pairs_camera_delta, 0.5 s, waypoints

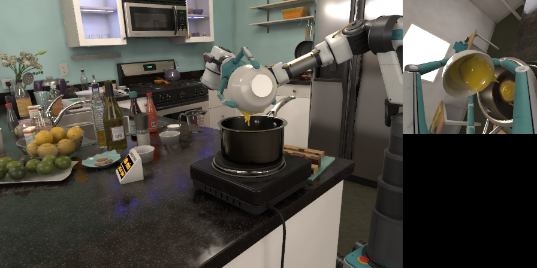R 129 -108 710, 23 48 -85, 0 87 49, 107, tips 0 -59 198, 50 31 199, -52 34 199. Base. Camera 371, -5 -96 -28

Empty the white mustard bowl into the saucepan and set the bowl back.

position x=+2 y=+4 z=-8 rotation rx=+11.3 ry=-1.2 rz=+2.2 grip=-15 thumb thumb_x=+0 thumb_y=+37 thumb_z=-4 index index_x=-47 index_y=-29 index_z=-10 middle middle_x=+48 middle_y=-31 middle_z=-10 | base forward=+0 left=+0 turn_left=+0.0
